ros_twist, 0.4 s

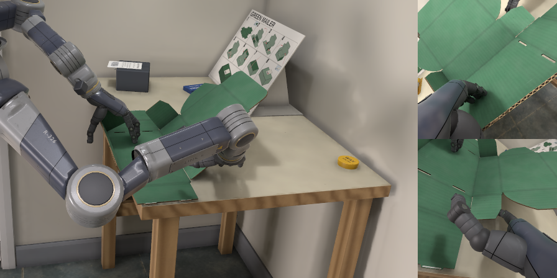R 560 -322 808, 0 0 -100, 56 83 0, 80, tips 106 54 50, 27 144 96, 4 153 102, -17 147 96, -39 123 85. L 454 10 817, -1 1 -100, -95 32 1, 96, tips 15 8 123, 21 -106 124, 4 -109 124, -12 -107 122, -28 -103 103. Base. Camera -85 -1152 1389, 54 74 -40, 83 -55 9

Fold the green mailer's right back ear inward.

right_twist: {linear: {x: -0.083, y: 0.050, z: 0.007}, angular: {x: -0.02, y: 0.00, z: 0.39}}
right_gripper: {position: 0.080}
right_thumb: {thumb_x: 0.000, thumb_y: 0.000, thumb_z: 0.000}
right_index: {index_x: -0.001, index_y: 0.000, index_z: 0.003}
right_middle: {middle_x: 0.000, middle_y: 0.000, middle_z: 0.000}
right_ring: {ring_x: 0.000, ring_y: 0.000, ring_z: 0.000}
right_little: {little_x: 0.000, little_y: 0.000, little_z: 0.000}
left_twist: {linear: {x: 0.000, y: 0.000, z: 0.000}, angular: {x: 0.00, y: 0.00, z: 0.00}}
left_gripper: {position: 0.086}
left_thumb: {thumb_x: 0.000, thumb_y: 0.000, thumb_z: 0.000}
left_index: {index_x: 0.000, index_y: 0.000, index_z: 0.000}
left_middle: {middle_x: 0.000, middle_y: 0.006, middle_z: 0.003}
left_ring: {ring_x: 0.000, ring_y: 0.000, ring_z: 0.000}
left_little: {little_x: 0.000, little_y: 0.000, little_z: 0.000}
cmd_vel: {linear: {x: 0.000, y: 0.000}, angular: {z: 0.000}}
